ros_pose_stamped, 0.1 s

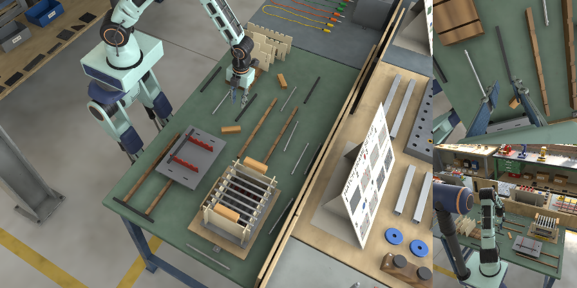R 493 124 86, 0 -1 -100, 100 -3 0, 32. Base. Camera 928 -806 1231, -29 50 -82, 87 50 0
pose: {position: {x: 0.4935, y: 0.1243, z: 0.0861}, orientation: {x: 0.719, y: 0.695, z: -0.004, w: 0.002}}
gripper: {position: 0.0323}
base: {forward: 0.0000, left: 0.0000, turn_left: 0.000}

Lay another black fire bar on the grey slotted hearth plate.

pose: {position: {x: 0.5087, y: 0.1700, z: 0.0711}, orientation: {x: 0.719, y: 0.695, z: -0.001, w: 0.002}}
